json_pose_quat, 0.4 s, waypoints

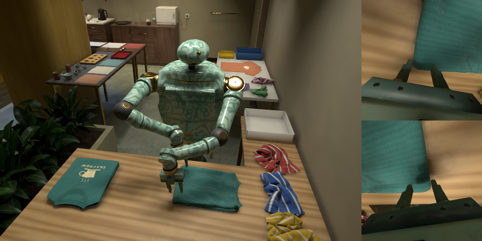R 297 -18 873, 0 18 -98, 1 -98 -18, 47. L 485 -19 872, 0 18 -98, 1 98 18, 48. Base. Camera 1354 141 1801, -85 -13 -51, -15 99 0
{"right": {"position": [0.297, -0.018, 0.873], "rotation": [0.089, -0.996, -0.003, -0.002], "gripper": 0.047}, "left": {"position": [0.485, -0.019, 0.872], "rotation": [0.000, -0.004, -0.996, -0.089], "gripper": 0.048}, "base": [0.000, 0.000, 0.000]}

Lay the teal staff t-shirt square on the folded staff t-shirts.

{"right": {"position": [0.290, -0.019, 0.823]}, "left": {"position": [0.486, -0.019, 0.821]}}
